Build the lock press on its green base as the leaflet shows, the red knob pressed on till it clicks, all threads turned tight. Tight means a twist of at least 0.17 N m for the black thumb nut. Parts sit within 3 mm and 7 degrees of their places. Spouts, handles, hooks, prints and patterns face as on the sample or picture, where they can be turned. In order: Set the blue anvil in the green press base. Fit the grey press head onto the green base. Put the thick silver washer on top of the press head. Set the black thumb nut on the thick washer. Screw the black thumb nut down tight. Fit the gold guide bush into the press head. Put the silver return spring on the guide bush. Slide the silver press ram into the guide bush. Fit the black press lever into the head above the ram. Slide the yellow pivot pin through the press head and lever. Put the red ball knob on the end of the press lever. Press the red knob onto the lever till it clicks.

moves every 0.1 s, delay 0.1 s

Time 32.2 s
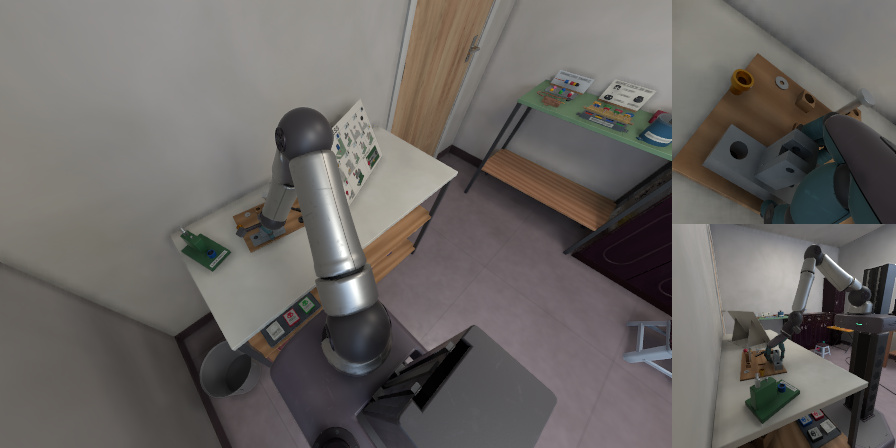C554 R437696385500600500450500587037t515521625i521572625m504572625r488572622l472571609e487565344

Rt500500499i499500500m500495500r500495500l500495500
Rt500509498i500496499m500499500r500499500l500499500
Rt502527492i499487496m500496498r500497499
Rt504542484i500479493m500492496r500495498
Rt504544481i499476492m501489496r500493498
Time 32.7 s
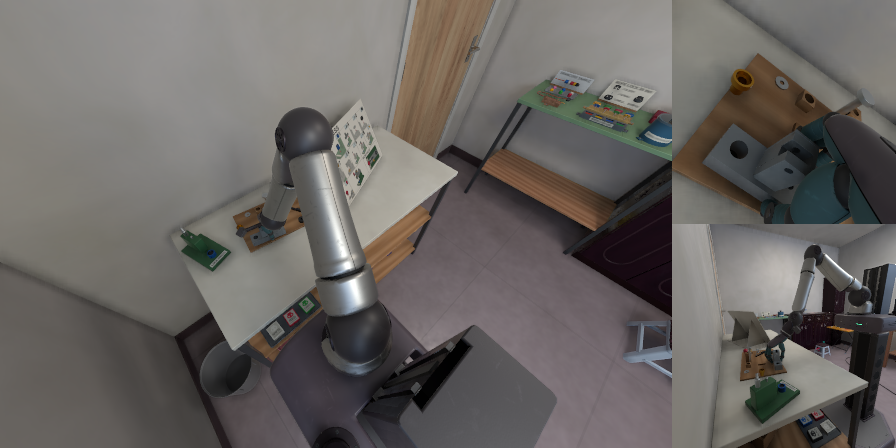C554 R437696385500600500450500587033t516522624i521569625m504570625r487569622l472567609e487565344

Rm501488496l500499500
R501496500i499475491l500498500
R501492500l500499500
R501487500i500474491r501494498
R500483499t502542481l500498500
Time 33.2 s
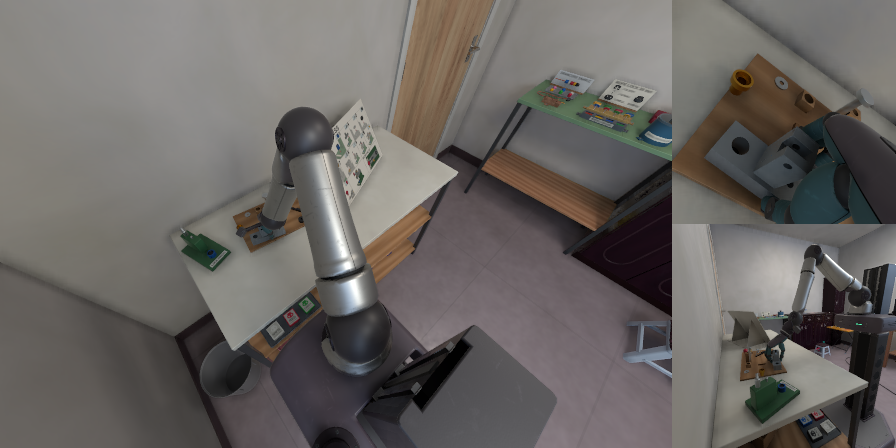C554 R437695385500600500450500587031t517524624i520570625m504569625r487568622l472566609e487563342

R500484499
R500488499
hold
hold
hold
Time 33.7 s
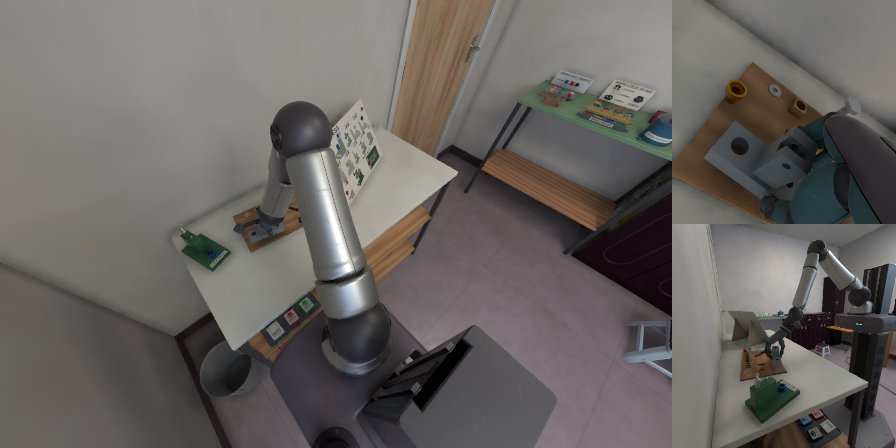C554 R437690385500600500450500587031t517524624i521570625m504569625r487568621l472566609e487560339

B500501500
Rt501543481l501499500 B503508500
B508519500
B510525500
B508521500
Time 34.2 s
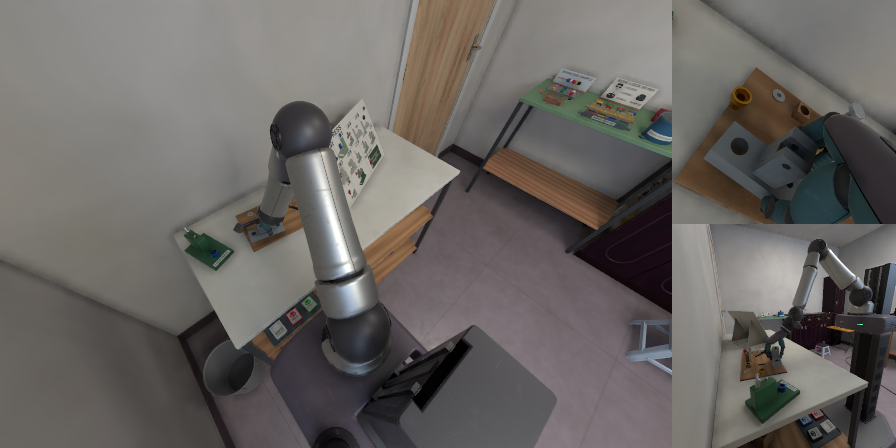C554 R436690385500600500450500587031t517524624i521570625m504569625r487568621l473566609e486560339

hold
Rt500542481r501495499l500498500
hold
hold
hold
